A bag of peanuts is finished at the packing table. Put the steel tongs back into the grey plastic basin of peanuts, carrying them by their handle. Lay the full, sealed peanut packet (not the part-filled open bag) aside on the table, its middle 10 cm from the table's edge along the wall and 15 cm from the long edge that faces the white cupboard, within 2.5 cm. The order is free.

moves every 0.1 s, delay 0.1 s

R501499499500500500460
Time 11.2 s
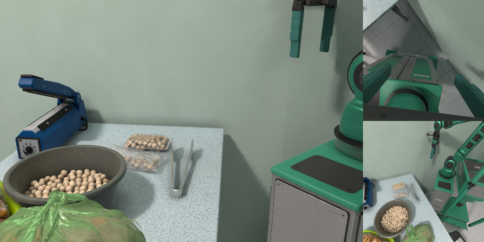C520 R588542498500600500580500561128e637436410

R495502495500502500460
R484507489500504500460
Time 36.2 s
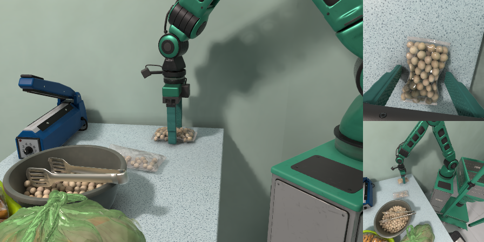C520 R494607508500600500517500599091e551454473

hold
R500493499
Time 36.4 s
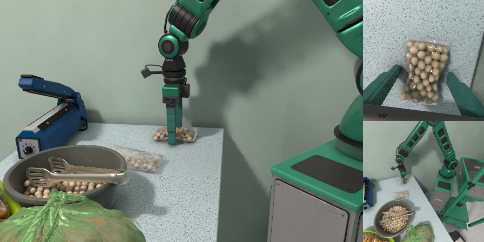C520 R494607508500600500517500599096e551454473

R500483499
R500472499
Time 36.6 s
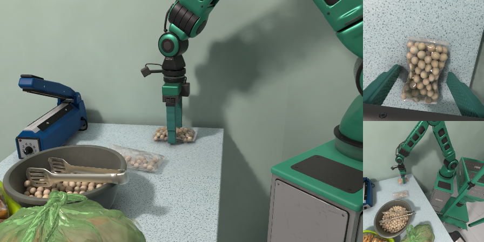C520 R494604508500600500517500599096e552453472

R500465499
R500461496
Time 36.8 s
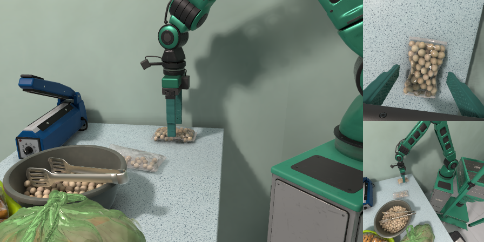C520 R494599508500600500517500599096e554451472

R500461491
R499464487
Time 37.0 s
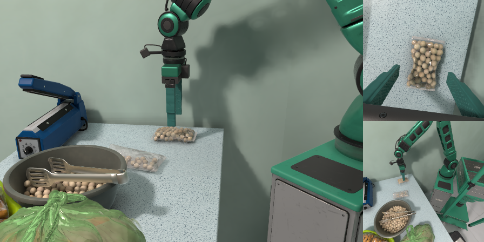C520 R494589506500600500517500599096e561446468

R498468483
R497472482
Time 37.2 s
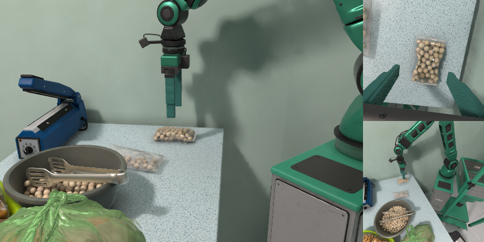C520 R493583504500600500517500599096e564444467

R498476483
R499483487
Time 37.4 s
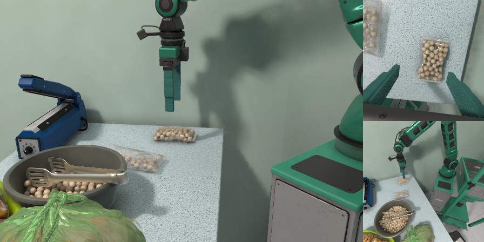C520 R493577499500600500517500599096e568441463

R500492493
hold
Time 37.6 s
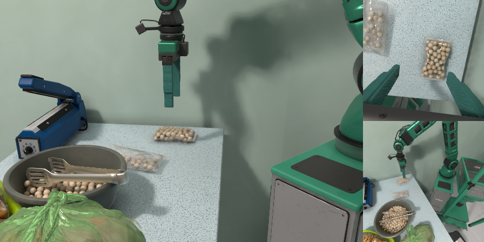C520 R492575498500600500517500599096e570440462

hold
hold
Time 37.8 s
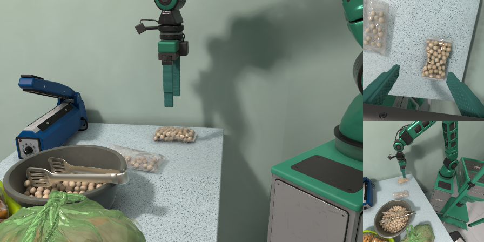C520 R493575498500600500517500599096e570440462

hold
hold
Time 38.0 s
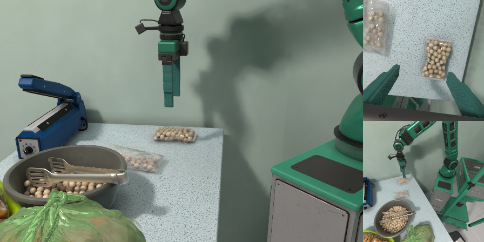C520 R493575498500600500517500599096e569440462

hold
hold
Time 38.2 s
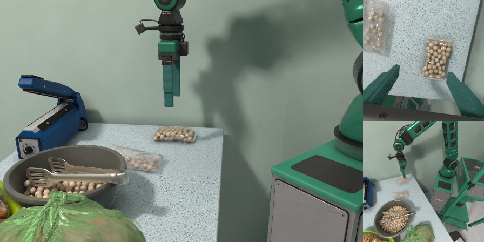C520 R493575498500600500517500599096e569440462

hold
hold
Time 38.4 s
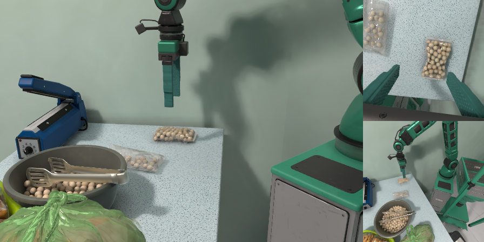C520 R493575498500600500517500599096e569440462

hold
hold
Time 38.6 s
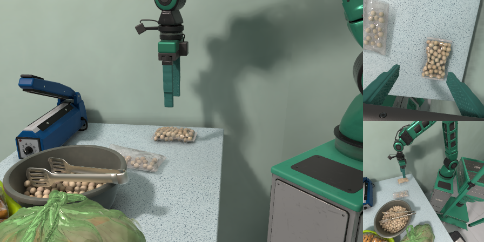C520 R493575498500600500517500599096e569440462

hold
hold
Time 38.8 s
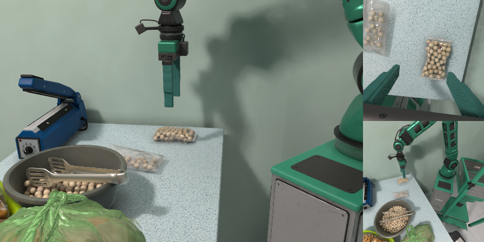C520 R493575498500600500517500599096e569440462

hold
hold
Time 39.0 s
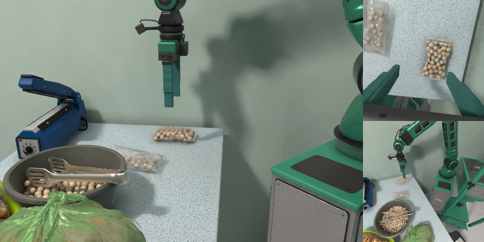C520 R493575498500600500517500599096e569440462

done
